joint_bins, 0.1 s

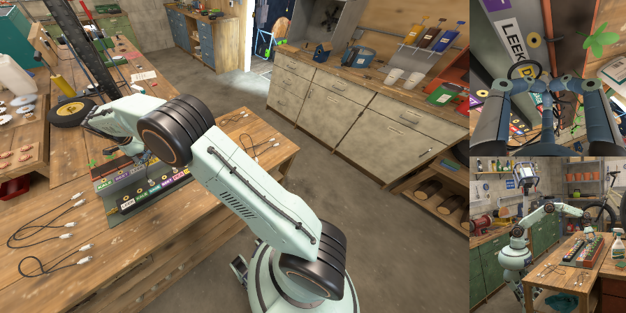R joints -25 43 64 -23 59 75, 623 213 973, 25 -19 -95, 73 -61 32, 7, tips 0 -11 132, 11 5 133, -10 5 133. Torso joints 267. Base. Camera 34 165 1510, 50 -37 -78, -60 -80 0

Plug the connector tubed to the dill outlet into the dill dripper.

128 129 128 128 127 128 0 128 128 128 128 128 128 128 128 128 128 128 128 128
